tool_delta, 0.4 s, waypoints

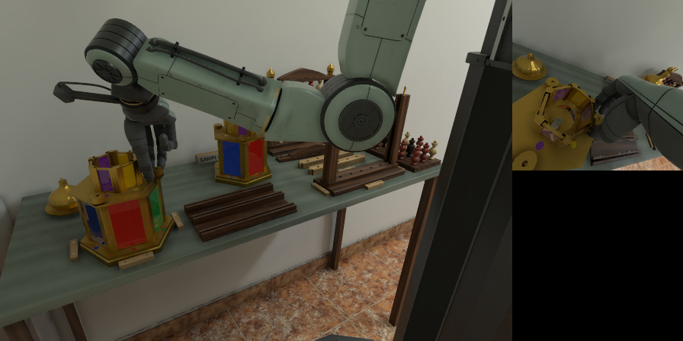R -217 270 583, 0 100 -2, -4 1 100, 34, tips 19 30 149, 31 82 150, 8 83 150, -13 49 77. Base. Camera 423, 0 43 90, 100 1 0

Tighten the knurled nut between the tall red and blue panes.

R489495452499496451496t500501500i500498500m500497500r500499503 B500500500
